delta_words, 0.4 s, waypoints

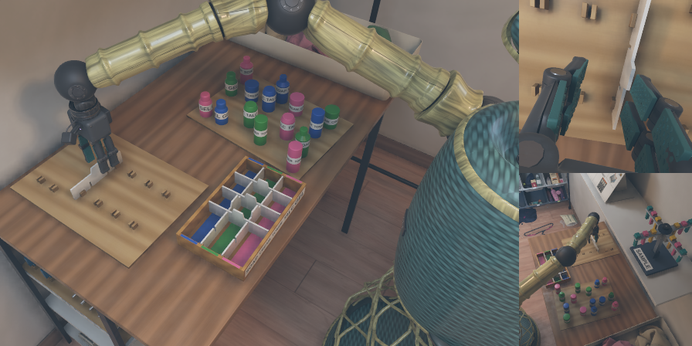R -368 825 793, 1 100 -1, -77 1 63, 46. Camera 1726, 2 74 67, 100 -3 0

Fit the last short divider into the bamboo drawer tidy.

R left 26 away 8 ccw 6 tipleft 1
